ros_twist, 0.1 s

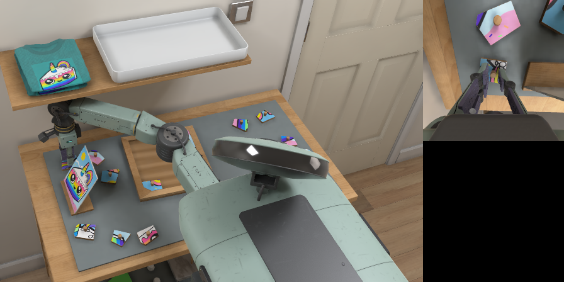R 817 317 36, 0 0 -100, -100 -3 0, 20. Base. Camera -504 512 1463, 62 -34 -71, -40 -91 9

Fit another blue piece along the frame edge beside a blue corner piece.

twist: {linear: {x: 0.000, y: 0.000, z: 0.000}, angular: {x: 0.00, y: 0.00, z: 0.00}}
gripper: {position: 0.006}
cmd_vel: {linear: {x: 0.000, y: 0.000}, angular: {z: 0.00}}
